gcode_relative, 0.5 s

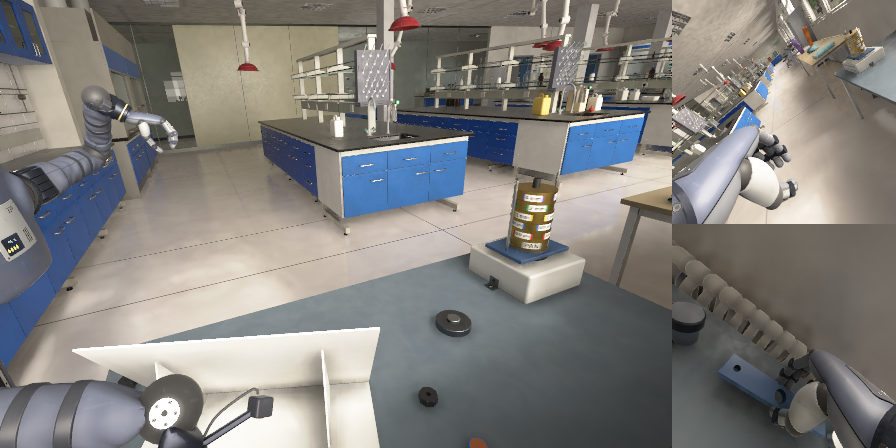R 542 -663 43, 0 -4 -100, 8 -100 4, 28, tips 15 23 124, 24 66 126, 6 67 125, -10 40 61, -21 39 55. L 420 344 427, 26 5 -97, -94 -21 -26, 24, tips 15 -27 124, 21 -66 126, 4 -66 125, -13 -67 122, -27 -69 109. Base. Camera 642 -887 574, 25 89 -38, 96 -29 -5

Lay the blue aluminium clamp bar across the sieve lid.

T1 G91 G1 X-39.4 Y-7.5 Z88.4 A-0.1 B-0.1 C2.8 S13.7
T1 M100 (thumb) -1.0 0.1 -0.2
T1 M100 (ring) 0.1 0.8 -3.3
T1 M100 (little) -0.3 1.2 -1.9
T2 G91 G1 X0.0 Y0.0 Z0.0 A0.0 B0.0 C0.0 S24.3
